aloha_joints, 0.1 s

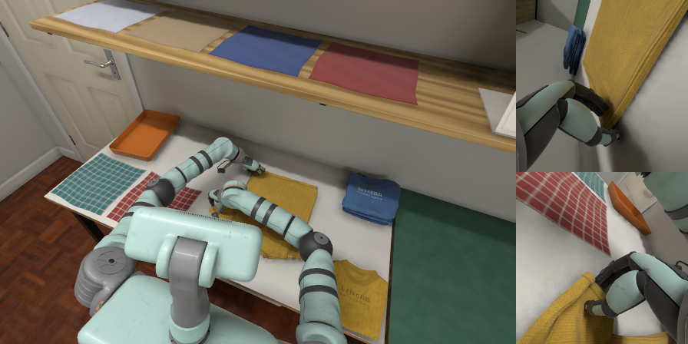R joints 92 12 -68 76 78 -66 41, 512 199 814, 2 2 -100, 47 88 3, 31, tips 12 17 105, 18 60 106, 3 60 105. L joints 80 37 -44 47 115 -66 -63, 737 140 814, 41 -4 -91, -8 99 -9, 32, tips 11 -16 105, 18 -61 105, 4 -61 105. Torso joints 144. Base. Camera 27 -124 1641, 64 22 -74, 38 -92 5
[1.394, 0.640, -0.776, 0.825, 2.002, -1.154, -1.100, 0.40, 0.011, -0.016, 0.105, 0.018, -0.061, 0.105, 0.004, -0.061, 0.105, 1.604, 0.204, -1.187, 1.327, 1.353, -1.148, 0.715, 0.38, 0.012, 0.017, 0.105, 0.018, 0.060, 0.106, 0.003, 0.060, 0.105, 0.144, 0.000, 0.000, 0.000]

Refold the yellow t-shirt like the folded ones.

[1.398, 0.629, -0.774, 0.811, 2.004, -1.153, -1.108, 0.28, 0.013, -0.021, 0.105, 0.018, -0.056, 0.105, 0.004, -0.056, 0.105, 1.596, 0.214, -1.189, 1.343, 1.344, -1.144, 0.720, 0.27, 0.013, 0.022, 0.105, 0.018, 0.054, 0.106, 0.003, 0.055, 0.105, 0.143, 0.000, 0.000, 0.000]
